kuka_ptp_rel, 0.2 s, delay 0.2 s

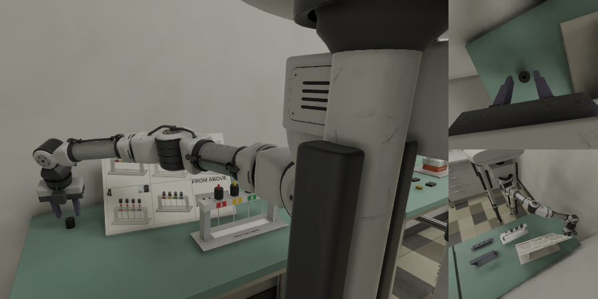R joints -8 90 -100 42 78 -75 -111, 926 315 53, 34 -9 -94, -27 -96 -1, 42. Torso joints 642. Base. Camera 11 322 449, 82 -52 -24, -54 -84 1

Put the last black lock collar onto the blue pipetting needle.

PTP_REL {A1 -0.17, A2 -0.21, A3 0.04, A4 -0.33, A5 -0.11, A6 0.13, A7 -0.11}
